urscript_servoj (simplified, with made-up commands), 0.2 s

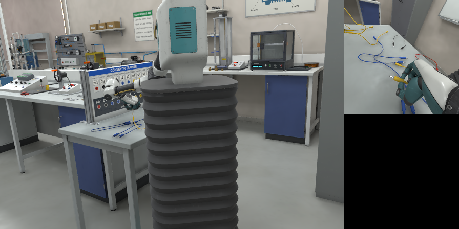R joints 10 40 62 10 -108 168, 238 -652 852, 0 -40 -92, -100 0 0, 1, tips 18 35 106, 19 56 108, 7 45 63, -10 43 56, -22 42 51. Torso joints 432. Base. Camera 103 1119 1256, -6 -97 -25, -100 7 -6
servoj([0.1674, 0.7058, 1.0849, 0.1707, -1.8920, 2.9362])
rq_move(253)
set_thumb([0.018, 0.035, 0.106])
set_index([0.019, 0.056, 0.108])
set_middle([0.007, 0.045, 0.063])
set_ring([-0.010, 0.043, 0.056])
set_little([-0.022, 0.042, 0.051])
set_torso([0.432])
set_base([0.000, 0.000, 0.0000])

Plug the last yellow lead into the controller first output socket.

servoj([0.1261, 0.6730, 1.2126, 0.0447, -1.9197, 2.9077])
rq_move(255)
set_thumb([0.019, 0.043, 0.102])
set_index([0.021, 0.048, 0.103])
set_ring([-0.010, 0.044, 0.055])
set_base([0.000, 0.000, 0.0001])
